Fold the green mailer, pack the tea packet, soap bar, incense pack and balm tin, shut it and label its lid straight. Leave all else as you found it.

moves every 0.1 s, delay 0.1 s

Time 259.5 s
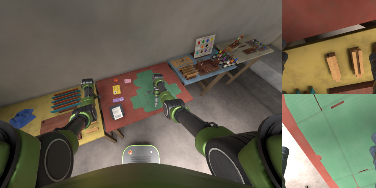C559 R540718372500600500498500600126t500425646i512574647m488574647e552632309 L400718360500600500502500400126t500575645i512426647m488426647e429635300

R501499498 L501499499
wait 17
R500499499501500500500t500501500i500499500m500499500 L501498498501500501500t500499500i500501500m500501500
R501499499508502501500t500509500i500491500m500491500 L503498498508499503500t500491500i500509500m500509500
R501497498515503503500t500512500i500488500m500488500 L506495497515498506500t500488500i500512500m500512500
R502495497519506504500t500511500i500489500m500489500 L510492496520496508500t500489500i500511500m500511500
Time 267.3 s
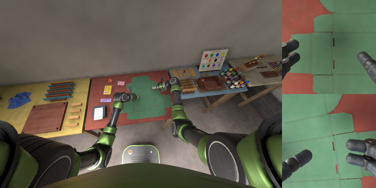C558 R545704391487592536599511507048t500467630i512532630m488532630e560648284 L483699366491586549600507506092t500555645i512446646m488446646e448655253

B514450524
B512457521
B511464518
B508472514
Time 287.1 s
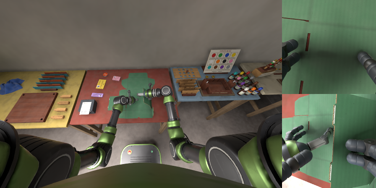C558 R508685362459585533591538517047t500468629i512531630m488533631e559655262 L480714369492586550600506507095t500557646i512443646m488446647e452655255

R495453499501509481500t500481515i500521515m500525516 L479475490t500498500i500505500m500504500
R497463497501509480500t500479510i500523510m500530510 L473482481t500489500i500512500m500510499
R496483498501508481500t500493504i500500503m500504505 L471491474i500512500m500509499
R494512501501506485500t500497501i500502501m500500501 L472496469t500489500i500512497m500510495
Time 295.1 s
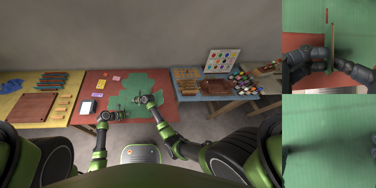C558 R502715367503590543600497500126t500424645i512574646m488576646e553654265 L469708333513587547599488496000t500508628i512492630m488492630e452652223

Rm500482506
Rt500508503
Rm500481506 L500498503
Rt500509504 L500496506
L500493511
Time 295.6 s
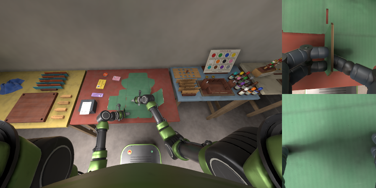C558 R502715367503590543600497500126t500424645i512574646m488576646e553654265 L469708333513587547599488496000t500508628i512492630m488492630e452652223

Rm500480506 L500491515
L500492515496500500500
L501494513492500500500
L501495512489500500500
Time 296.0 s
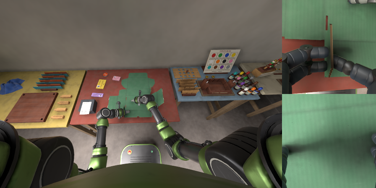C558 R502715367503590543600497500126t500424646i512574646m488576646e553654266 L469705337513589544599488496000t500508628i512492631m488492630e452653227

Rm500479506 L501496511489500499500
Rt500510503 L500497511488500499500
L500497511488500499500
Rm500478506 L500498511488500500500
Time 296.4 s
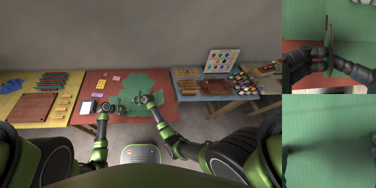C558 R502715367503590543600497500126t500424645i512574646m488575646e553654266 L469704339513594532599487498000t500508628i512492631m488492630e451655235

L500498511488500500500
L500499511488500500500
L500499512488500499500
Rt500511504m500477506 L500500512488500499500
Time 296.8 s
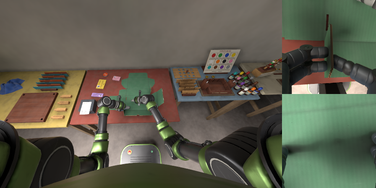C558 R502715367503590543600496500126t500424645i512574646m488575646e553654266 L469704341513597518599487500000t500508628i512492630m488492629e450656245

L500500512488500499500i500510494m500508497
L500501511487500500500
L501501511487500500500
Rt500512504m500476506 L501502511488500500500
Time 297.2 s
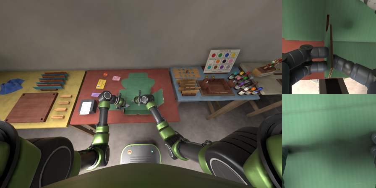C558 R502715367503590543600496500126t500424645i512574646m488575646e553654266 L469704344513599501599487502000t500508628i512492630m488492629e449655257

L501503512489500499500
L500504515492500499500
Rt500512505m500475506 L500506519
L500510523
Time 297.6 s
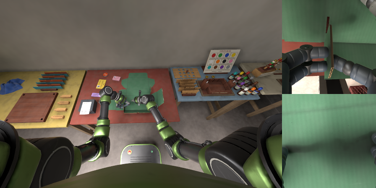C558 R502715367503590543600496500126t500424645i512574646m488575646e553654266 L469704347514599492599486503000t500508628i512492630m488492629e449654265

L500513524
Rt500513505 L500516523
Rm500475506 L500517521
Rm500474507 L500518517
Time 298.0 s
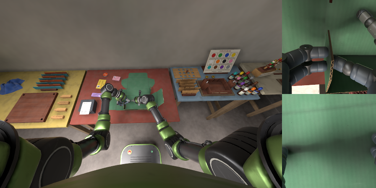C558 R502715367503590543600496500126t500424645i512574646m488575646e553654266 L469708355514599491599486504000t500508628i512492631m488492630e448652274

Rt500514505 L500518514t500493496i500508494m500506497
L500514509t500498498i500503498m500502499
Lt500501500i500499500m500499500
Rm500473507 Lt500502500i500498500m500498500
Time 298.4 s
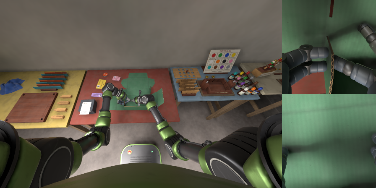C558 R502715367503590543600497500126t500424645i512574646m488575646e553654266 L469711358514599491599486503000t500508628i512492630m488492629e448651277

Rt500514505 Lt500503501i500496501m500496501
Lt500504500i500495500m500495500
Lt500513501i500487500m500488501
Rt500515505m500472507 Lt500520501i500481500m500481501
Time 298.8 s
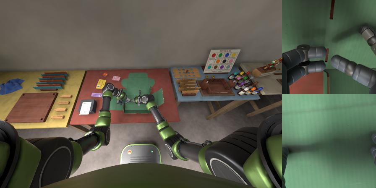C558 R502715367503590543600497500126t500424645i512574646m488575646e553654265 L469712358514599491599486503007t500512628i512487631m488487630e448650277

Lt500519501i500482500m500483501
Lm500488500
Rm500471508 Li500495500
hold
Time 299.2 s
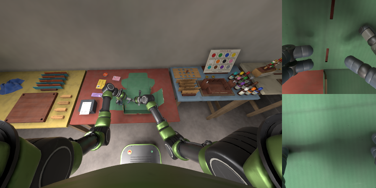C558 R502715367503590543600497500126t500424645i512574646m488575646e553654265 L469712358514599491599486503045t500532629i512469631m488470631e448650277

hold
Rm500470507
Rt500515505 L499499504501500500500
L494494518506500501500
Rm500469507 L488489535513500501500
L482490547518500501500
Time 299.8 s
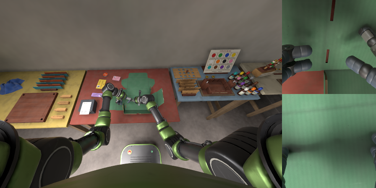C558 R502715367503590543600497500126t500424645i512574646m488575646e553654265 L468712360514599493599486503047t500533629i512469631m488468631e448650278

L478495552520500501500
L475500552520499501500
Rm500469507 L474504551520499501500
L477515544520499502500
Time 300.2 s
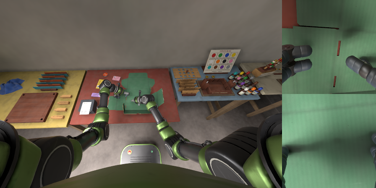C558 R502715367503590543600497500126t500425645i512574646m488575646e553654265 L461709377513598515599487500047t500533629i512469631m488468631e446648284

Rm500468506 L482524535519500502500
L489522521514500502500
Rt500516505
hold
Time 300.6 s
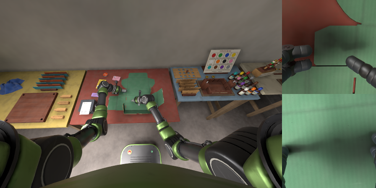C558 R502715367503590543600496500126t500424645i512574646m488575646e553654265 L454715390511593535599489498047t500533629i512469631m488468631e444646288

L500501501
Rm500468507
hold
L500502501
L501505503
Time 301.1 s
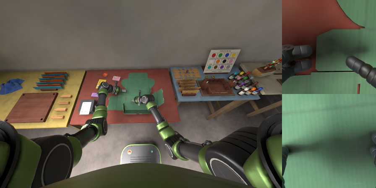C558 R502715367503590543600496500126t500425645i512574646m488574646e553654265 L454716391511592538599489498047t500533629i512469631m488468631e443646288

L504506503500501500500
L510505503
Rm500467507 L512502501500501499500
L509501500500501497500
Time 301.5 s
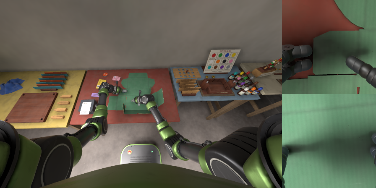C558 R502715367503590543600496500126t500425645i512574646m488574646e553654265 L456717392511592538599489497048t500533629i512469631m488468630e444645289

L504500499500502493500
L501498499500504489500m500503500
L500496499500506485500m500504500
Rt500516506 L499493498500507482500m500505500
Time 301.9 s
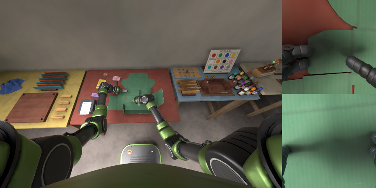C558 R502715367503590543600496500126t500425645i512574646m488574646e553654265 L457716392522590537598479493049t500533629i512469631m488464631e442644292

Rm500467508 L499489498500507481500m500506500
L500485499500507482500m500507499
L502481499500507484500m500508499
Rt500516505 L505479499500506485500m500509498
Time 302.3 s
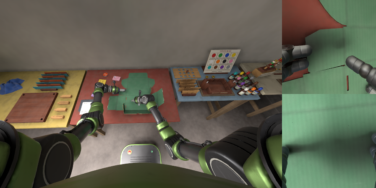C558 R502715367503590543600496500126t500425646i512574646m488574647e554654265 L457713391541584535591462486050t500533629i512469631m488464632e438641296

L509477500500504489500m500510498
Rm500467507 L514477500500502493500m500511498
L521479500500501498500m500512498
L527482500500500501500
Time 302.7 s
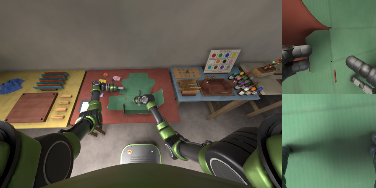C558 R502715367503590543600497500126t500426646i512574646m488574647e554654265 L460704391551579533586452482047t500533629i512469631m488469630e438640297

L532487501500498504500m500507499
Rt500515504m500467506 L537496501500497505500m500503500
L541504501500497508500t500499500i500501500m500501501
Rt500515505 L543509502500496510500t500495499i500504499m500501501
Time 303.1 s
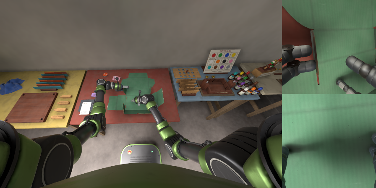C558 R502715367504590543600496500126t500425645i512574646m488573647e553654265 L470701391547582534588456484044t500533629i512469631m488475629e442643293

L541515502500495512500t500492497i500506498m500503500
L537520503500494513500t500495499i500503499m500502500
L529525502500495513500i500503500m500502500
Rm500469506 L521526502500495512500t500499501m500503500
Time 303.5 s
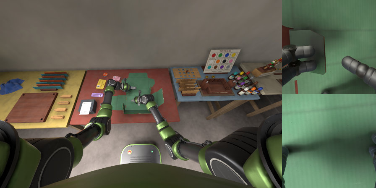C558 R502715367504590543600496500126t500424645i512574646m488573647e553654265 L483706392532588536595469489035t500526628i512473629m488476630e449645290

L513523502500496509500t500498500i500503500m500503500
L508517501500497506500t500497500i500503500m500504500
Rm500470506 L505511501500498504500t500496499i500504499
Rt500516506 Lt500496499i500504500m500502500
